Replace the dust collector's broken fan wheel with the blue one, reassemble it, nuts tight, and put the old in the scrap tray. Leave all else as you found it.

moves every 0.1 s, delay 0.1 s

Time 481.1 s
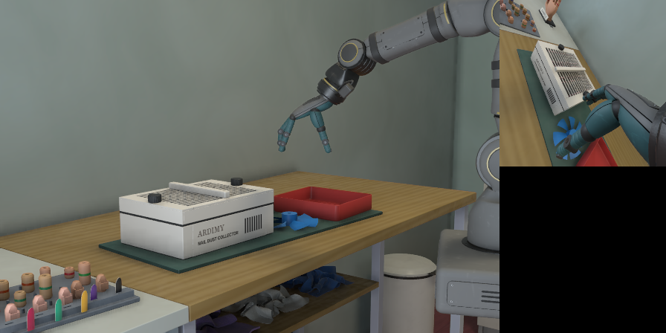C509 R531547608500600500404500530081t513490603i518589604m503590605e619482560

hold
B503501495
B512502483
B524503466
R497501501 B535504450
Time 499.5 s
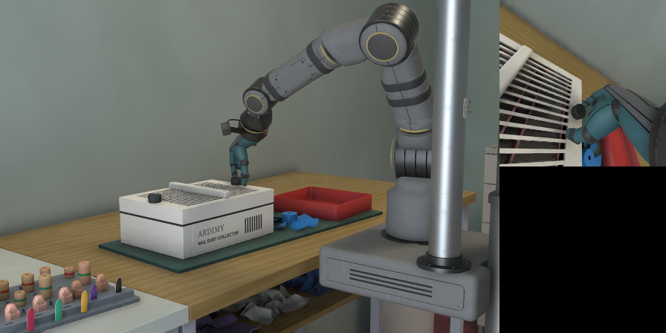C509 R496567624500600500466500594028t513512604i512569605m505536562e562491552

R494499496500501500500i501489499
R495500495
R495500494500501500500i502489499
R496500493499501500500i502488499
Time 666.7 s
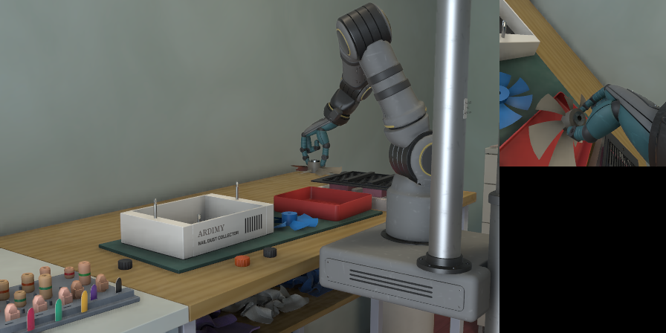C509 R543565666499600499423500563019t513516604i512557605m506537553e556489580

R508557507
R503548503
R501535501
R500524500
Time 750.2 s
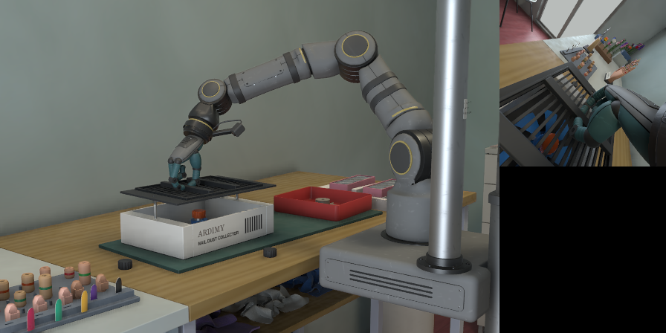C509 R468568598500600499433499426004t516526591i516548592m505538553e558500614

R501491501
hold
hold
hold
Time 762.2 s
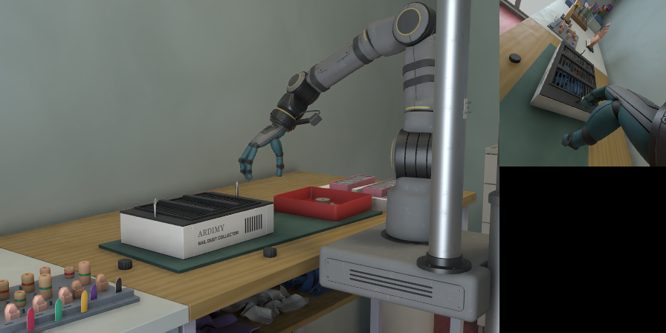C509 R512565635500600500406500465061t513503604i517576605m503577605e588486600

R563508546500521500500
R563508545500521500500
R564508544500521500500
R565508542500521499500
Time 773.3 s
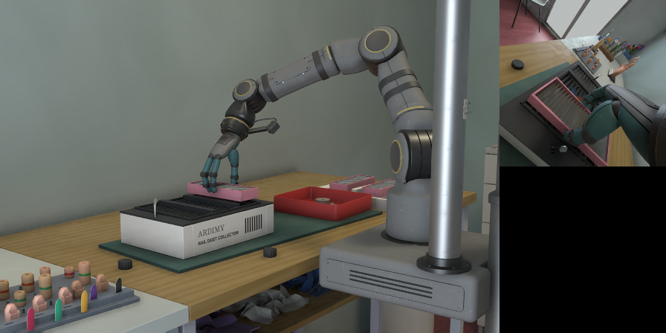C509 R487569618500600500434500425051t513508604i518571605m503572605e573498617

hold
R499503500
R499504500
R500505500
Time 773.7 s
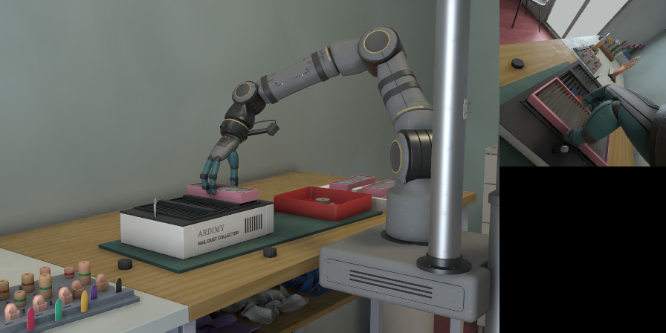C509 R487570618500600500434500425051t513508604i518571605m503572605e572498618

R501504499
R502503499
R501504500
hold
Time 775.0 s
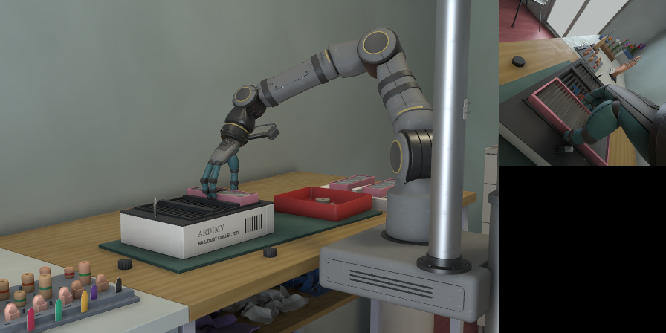C509 R487572618500600500434500425051t513508604i517571605m503572605e572498618

R500501500500500500500t500499500
Rt500499500i500502500m500502500
R500499500t500498500i500502500m500503500
R500493501t500496500i500504500m500505500
R501484501t500495500m500505500
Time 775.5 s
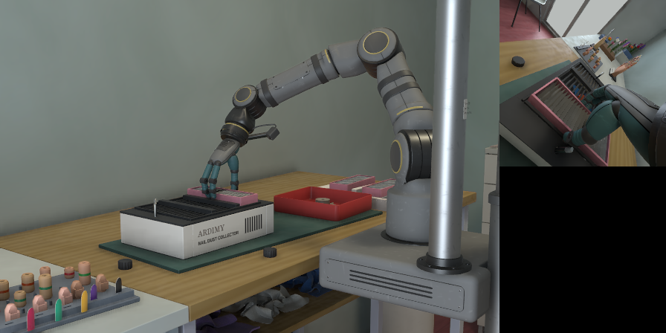C509 R487572618500600500434500425055t513506605i518574605m503574605e572498618

R501471502t500495500m500502500
R503462503500501501500m500499500
R511461509500504500500
R522468517500509500500t500500499m500499500
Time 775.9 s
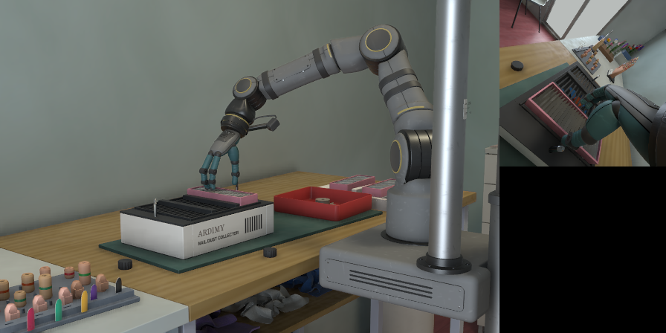C509 R487566618499600500434500425063t513501605i518577605m503578605e573496616

R535481528500515500500t500501500e530483482
R547494538500520500500e534484480
R554504544500523500500
R559509547500524500500
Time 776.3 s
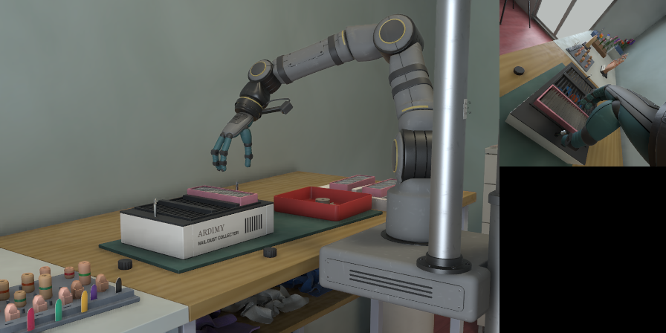C509 R495558625499600501425500434063t513501604i518577605m503577605e581491610

R560512548500525499500
R561513549499525499500
R560513549499525499500
R560512549500525500500
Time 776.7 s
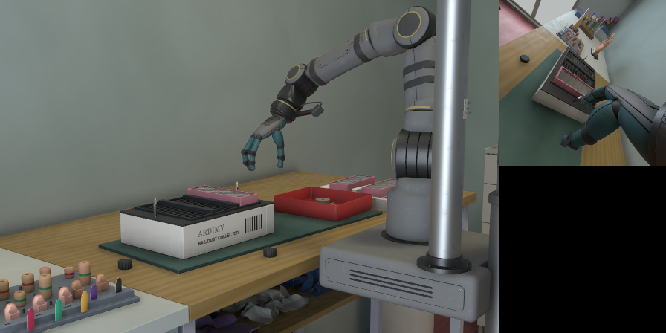C509 R513561639499600501411500455063t513502605i518577605m503577605e589488603

R561512549500525500500
R561512549500525499500
R561512549500525499500
R561512549500525499500
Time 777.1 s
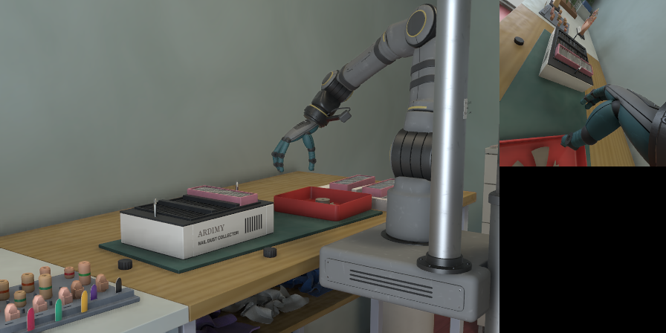C509 R532565653499600500402499479063t513502605i518577605m503577605e594487601

R561512549500525499500
R560512549500525500500
R560512549500526500500
R560512549500525500500
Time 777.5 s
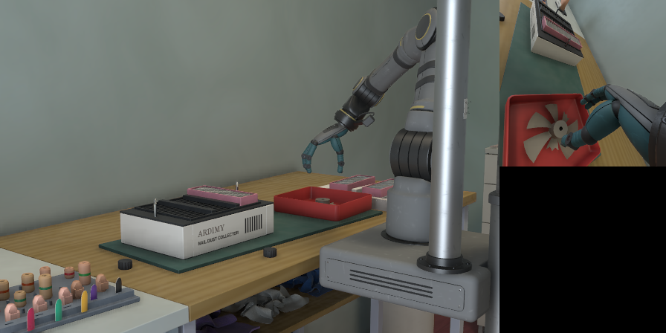C509 R550568668500600500400500506063t513502605i518577605m503577605e600489603

R560513549500525499500
R561513549500525499500
R560513549500526499500
R560512548500525499500
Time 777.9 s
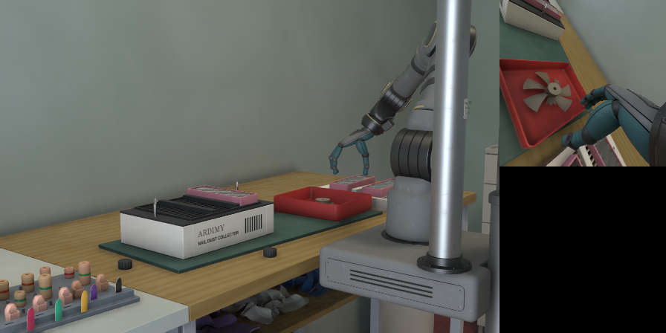C509 R569572683499600500405499531063t513502605i518577605m503577605e606493607

R556512546500524499500
R552511542500522499500
R542509534500518499500
R531506525501513500500
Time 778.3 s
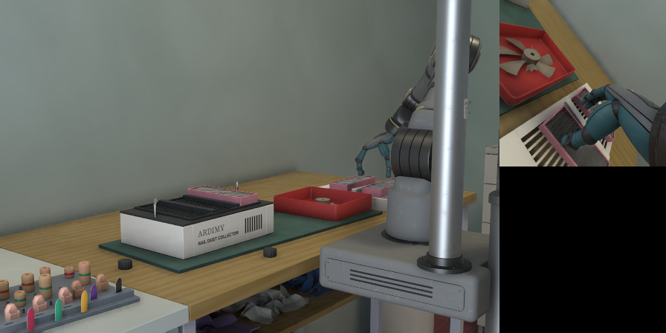C509 R586576696500600499416500554063t513502605i518577605m503577605e610499613

R518503515501508500500
hold
R503500503
hold
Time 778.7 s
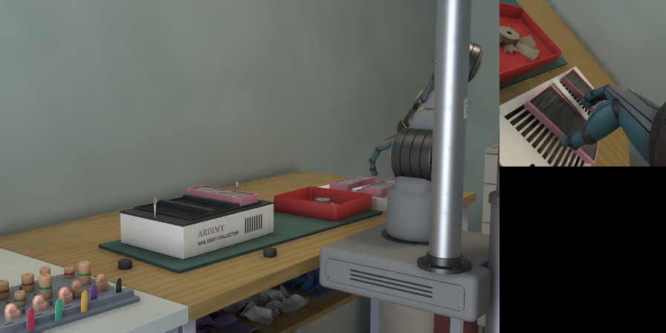C509 R594577703499600500423500564063t513502605i518577605m503577605e612502616

hold
hold
R499500500
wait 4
R499500500
hold
hold
R498505500
R497510500
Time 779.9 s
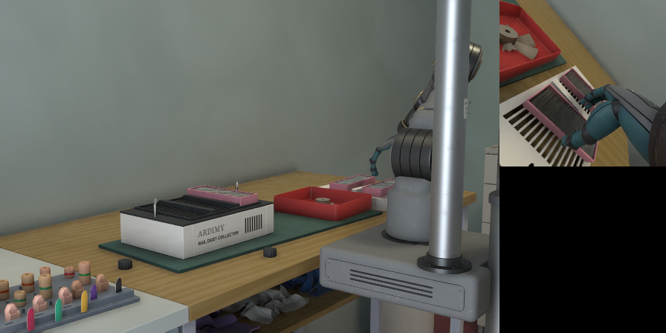C509 R594577703500600500423500564063t513502605i518577605m503577605e612502616

R497515500
R497517500
R498516500
R498513500
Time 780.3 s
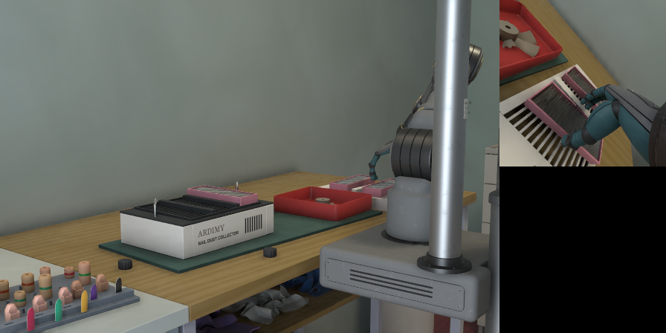C509 R594581703500600500423500564063t513502605i518577605m503577605e612503617

R499508500
hold
hold
Rt499503500i500497500m500497501
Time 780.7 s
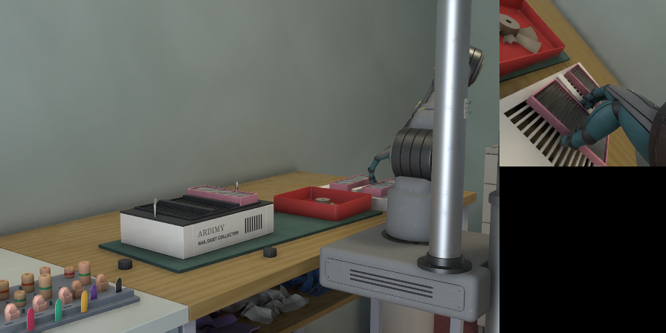C509 R594584703499600501423499564063t513502605i518577605m503577605e613504617

R500503500499501499500t499505500i500494500m500494501
R500503500499500499500
Rt500504500i500494500
Rt500504500i500495500
Rt500499500i500499500
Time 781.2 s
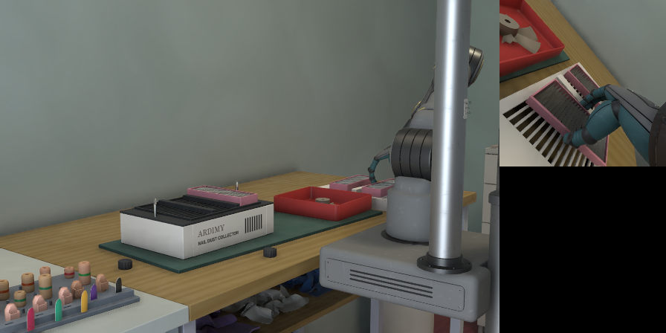C509 R593584703499600501423499564056t512505605i518572605m503575605e613504617

Rt500502500i500498500m500499500
Rt501509500i500494500m500497500
Rt501516499i500490500m500495500
Rt501517498i500489499m500493500
R500501500t501516498i499487499m500492500
R500494500t501516498i499485498
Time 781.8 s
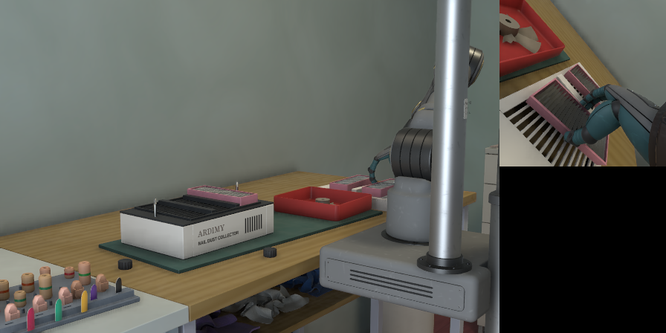C509 R594584703499600501423499564052t513508604i518572605m503573605e613504617

R499485500
R497472498500499500500i500486499
R493462494500497500500
R482461485500493500500
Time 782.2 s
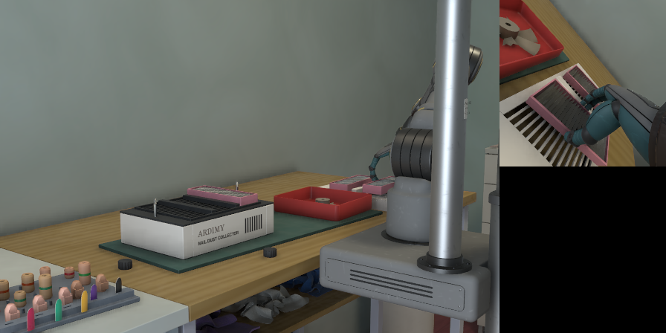C509 R593581703500600500423500564051t513508604i518571605m503572605e612503617

R469466474499488500500e490479479
R456476464499484500500
R448484457500481500500
R443489453500479500500
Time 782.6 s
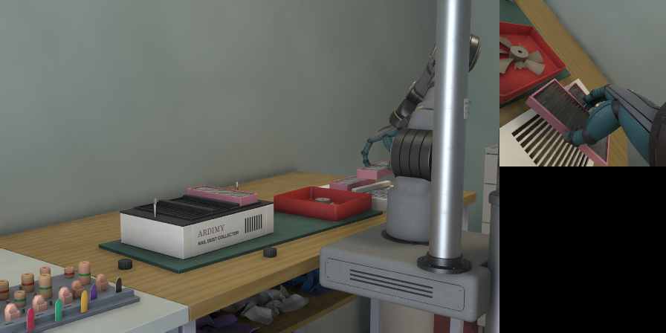C509 R586570697500600500417500556051t513508604i518571605m503572605e609497611

R442492451500478500500
R441493450499478500500
R442493450499478500500
R441493450499478500500
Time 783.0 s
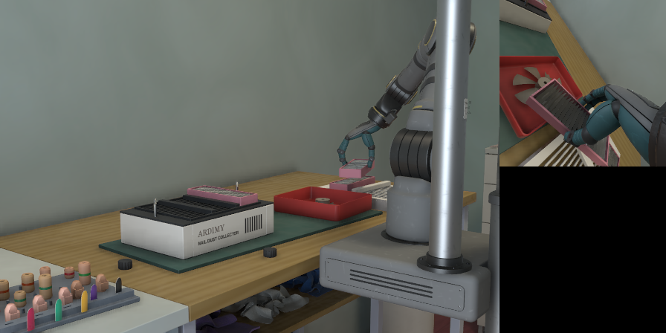C509 R569567683500600500407500537051t513508604i518571605m503572605e603491604

R441493450499478500500
R441493450499478500500
R441493450500478500500
R441493450500478501500e482493487
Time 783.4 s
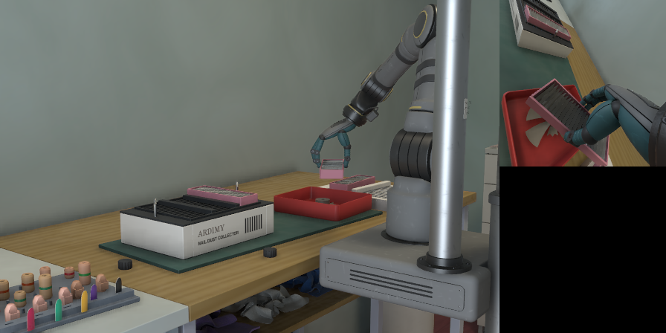C509 R551565668500600500401500515051t513508604i518571605m503572605e596487598

R441493450500478501500
R442493451499478500500
R442493451499478500500
R442493451499478500500
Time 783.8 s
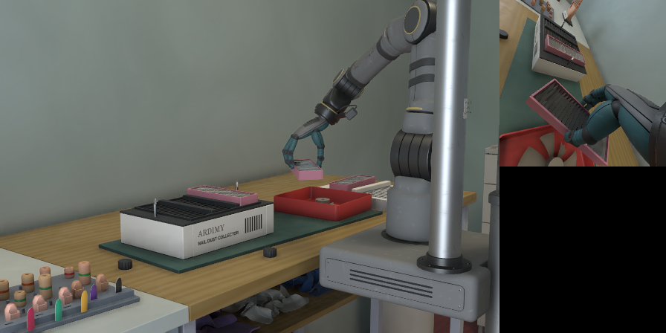C509 R533563653500600500400500492051t513508604i518571605m503572605e590484594

R442493450500478501500
R441493450500478501500
R441492450500478501500
R441492451500478500500
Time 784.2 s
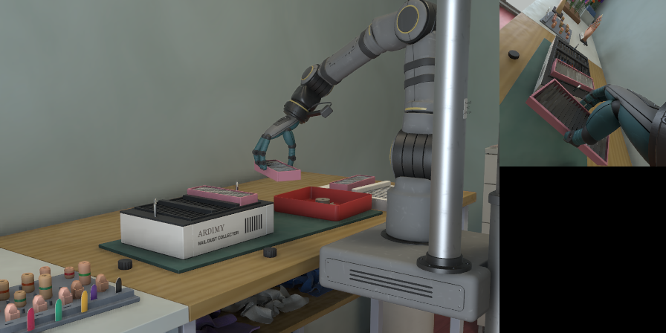C509 R515561638500600500405500469051t513508604i518571605m503572605e587484595

R441493451499478500500
R442493451499478500500
R442494451499478501500
R442495451500478501500
